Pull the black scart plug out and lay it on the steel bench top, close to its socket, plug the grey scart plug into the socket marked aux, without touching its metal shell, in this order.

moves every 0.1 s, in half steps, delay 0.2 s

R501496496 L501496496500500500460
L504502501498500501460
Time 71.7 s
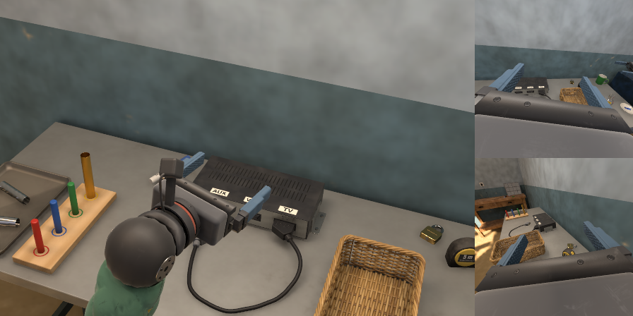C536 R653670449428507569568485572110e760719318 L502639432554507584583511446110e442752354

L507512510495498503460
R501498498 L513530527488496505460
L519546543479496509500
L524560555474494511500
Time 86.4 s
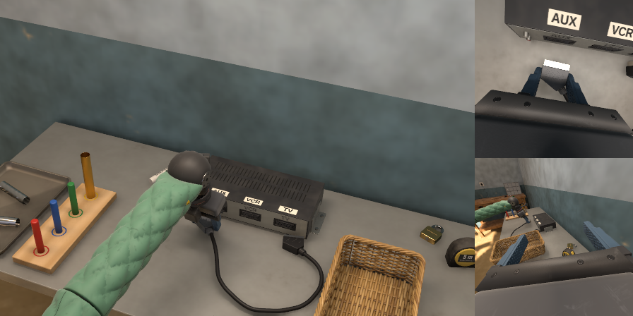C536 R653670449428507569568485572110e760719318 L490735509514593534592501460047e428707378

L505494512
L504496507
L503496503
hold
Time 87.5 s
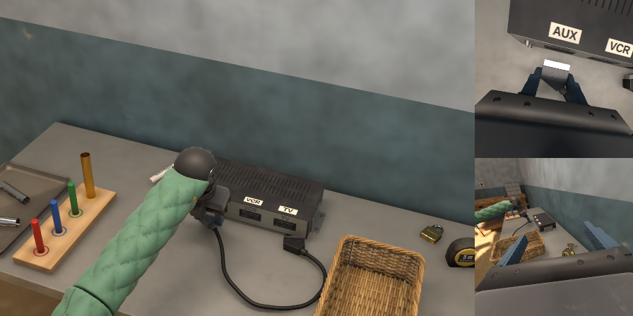C536 R653670449428507569568485572110e760719318 L491735512513593534593501464047e431709381

L511498520
L509496519
L506494514
L504494509
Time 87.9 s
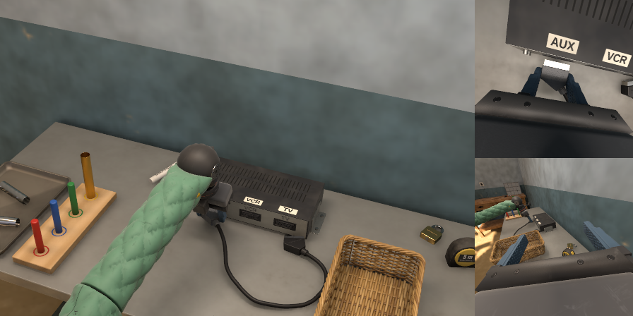C536 R653670449428507569568485572110e760719318 L493735517512593534594500465047e435711385

L503496505
hold
R501498498
hold
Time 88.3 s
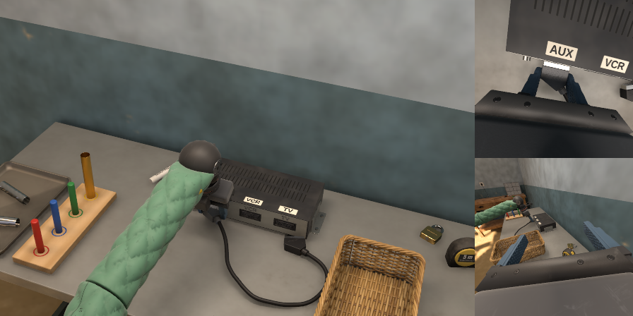C536 R653670449428507569568485572110e760719318 L493735518512593533594500465047e436712386

hold
L505496505
L506496510
L508496515
L508496517
L506496514
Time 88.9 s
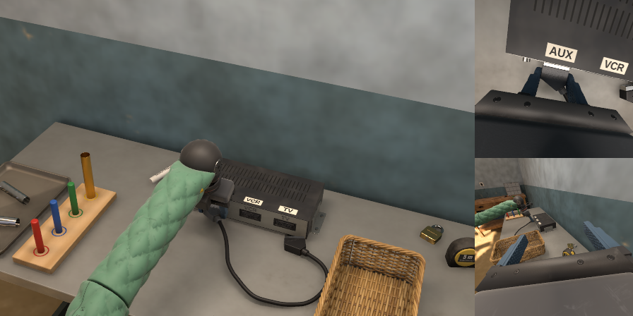C536 R653670448428507569568485572110e760719318 L493735518512594533594501465047e438712388

hold
L503496505
L500496500
L501496496
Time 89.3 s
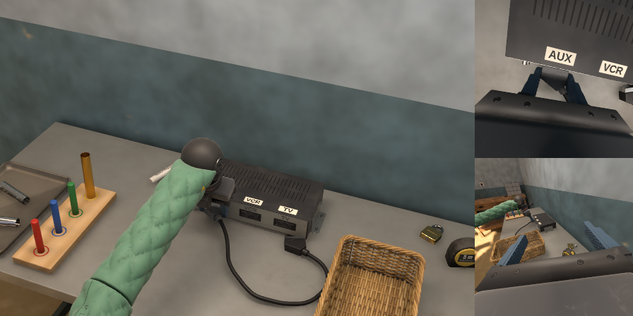C536 R653670449428507569568485572110e760719318 L494735519512594533594500465047e438713388

L500496494
hold
R502496494 L502496494
hold
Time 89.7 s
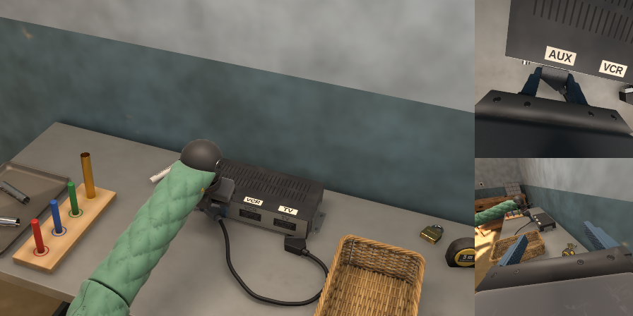C536 R653670449428507569568485572110e760719318 L494735519512593534594501465047e437712387

R501496496
L502496494500500500514
L501496496
L503496497
hold
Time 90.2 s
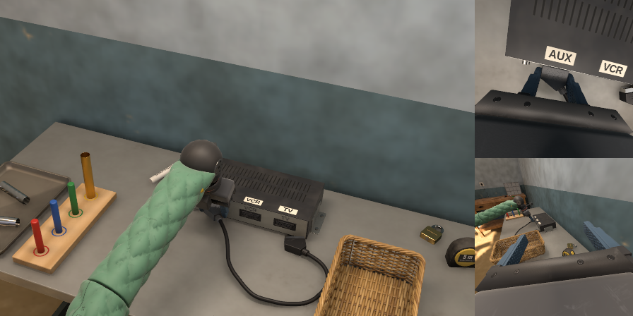C536 R653670449428507569568485572110e760719318 L494735519512593534594501465047e437712387

L501494498
R501498498 L498484493
L496468486
L492442477
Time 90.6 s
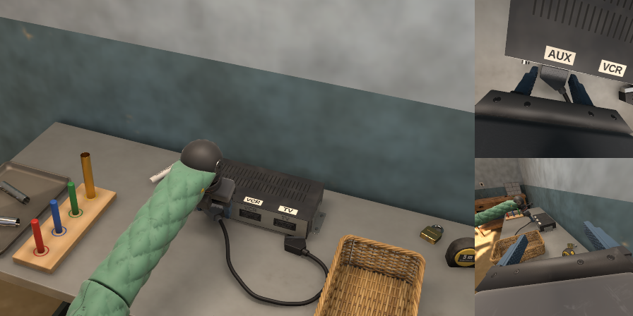C536 R653670449428507569568485572110e760719318 L494734519512593534594501465061e437712387

L489422466500500500540
R501496496 L484416454500500500540e480474488
L484420448500500500540
L483432451500500500526
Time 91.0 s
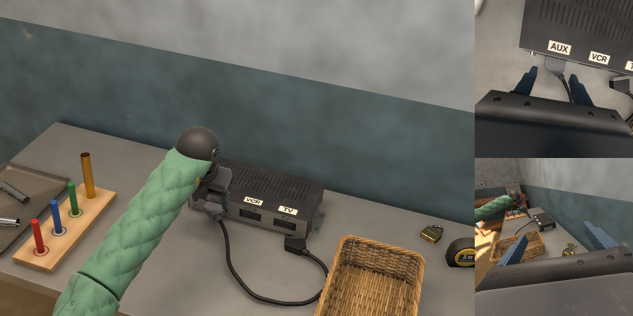C536 R653670449428507569568485572110e760719318 L491722513512593534594501465073e433707385

L487448459
L492464471
L494478484
L498488491
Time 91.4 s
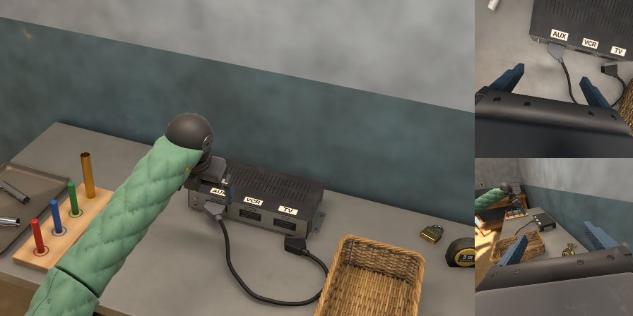C536 R653670449428507569568485572110e760719318 L488709504512593535594501465110e426699379

L500494494
hold
hold
hold
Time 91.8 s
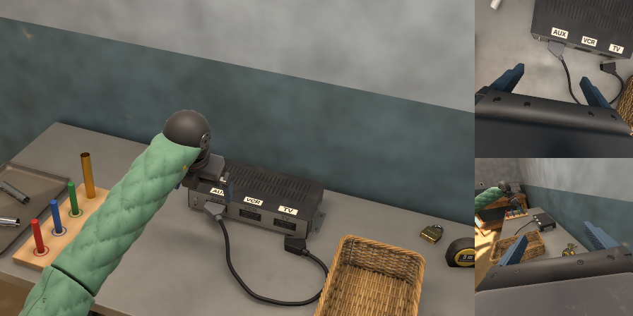C536 R653670449428507569568485572110e760719318 L487707503512593534594501465110e424696378

hold
hold
hold
hold
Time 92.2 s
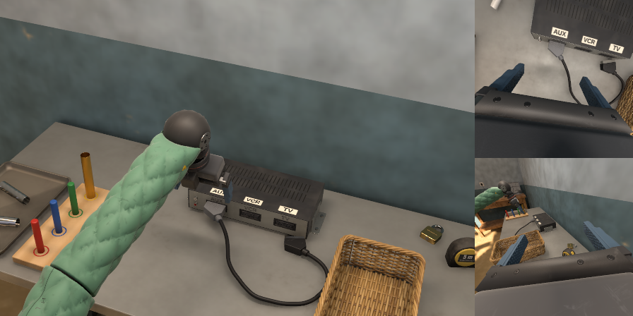C536 R653670449428507569568485572110e760719318 L487707503512593534594501465110e424696378

hold
hold
hold
